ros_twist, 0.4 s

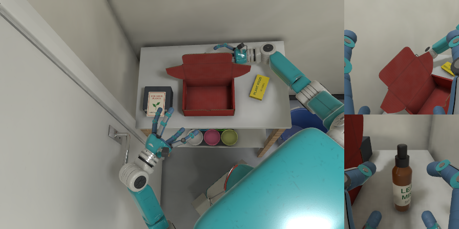R 587 -308 76, 65 74 -13, 47 -54 -70, 82, tips 0 -48 123, 47 0 123, 0 47 123, -47 0 123. L 388 40 372, 24 -97 -5, -95 -24 18, 126, tips 0 73 123, 73 0 123, 0 -73 123, -73 0 123. Base. Camera 113 121 1228, 33 -9 -94, -62 -77 -14

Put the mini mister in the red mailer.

right_twist: {linear: {x: 0.064, y: 0.073, z: -0.046}, angular: {x: 0.00, y: 0.00, z: 0.00}}
right_gripper: {position: 0.082}
right_thumb: {thumb_x: 0.000, thumb_y: 0.000, thumb_z: 0.000}
right_index: {index_x: 0.000, index_y: 0.000, index_z: 0.000}
right_middle: {middle_x: 0.000, middle_y: 0.000, middle_z: 0.000}
right_ring: {ring_x: 0.000, ring_y: 0.000, ring_z: 0.000}
left_twist: {linear: {x: 0.000, y: 0.000, z: 0.000}, angular: {x: 0.00, y: 0.00, z: 0.00}}
left_gripper: {position: 0.126}
left_thumb: {thumb_x: 0.000, thumb_y: 0.000, thumb_z: 0.000}
left_index: {index_x: 0.000, index_y: 0.000, index_z: 0.000}
left_middle: {middle_x: 0.000, middle_y: 0.000, middle_z: 0.000}
left_ring: {ring_x: 0.000, ring_y: 0.000, ring_z: 0.000}
cmd_vel: {linear: {x: 0.000, y: 0.000}, angular: {z: 0.000}}
